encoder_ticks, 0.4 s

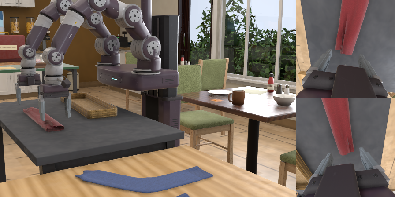R joints -4 35 22 90 -1 32 -84, 479 -157 57, 0 -1 -100, 100 -1 0, 86. L joints 3 34 24 89 0 33 -93, 479 212 58, 0 0 -100, -100 0 0, 86. Torso joints 731. Base. Camera 898 1531 372, -53 -83 -18, -85 53 0
1997,2446,2303,3073,2042,2417,1090,86,2083,2432,2323,3065,2047,2418,992,86,731,0,0,2048

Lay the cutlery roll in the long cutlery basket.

1994,2457,2318,3075,2036,2378,1098,83,2070,2442,2340,3068,2039,2370,1009,86,731,0,0,2048
